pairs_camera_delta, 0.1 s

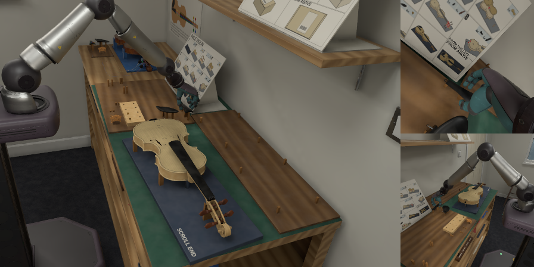R -63 -122 1580, -8 85 51, 89 -17 43, 35, tips 15 22 124, 24 72 125, 6 72 125, -10 40 66, -21 39 60. Base. Camera 775, 8 -85 -52

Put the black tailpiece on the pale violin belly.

position x=+0 y=+0 z=+1 grip=-2 thumb thumb_x=+0 thumb_y=+2 thumb_z=+0 index index_x=+0 index_y=-2 index_z=+0 middle middle_x=+0 middle_y=-2 middle_z=+0 ring ring_x=+0 ring_y=+0 ring_z=+0 little little_x=+0 little_y=+0 little_z=+0 | base forward=+0 left=+0 turn_left=+0.0
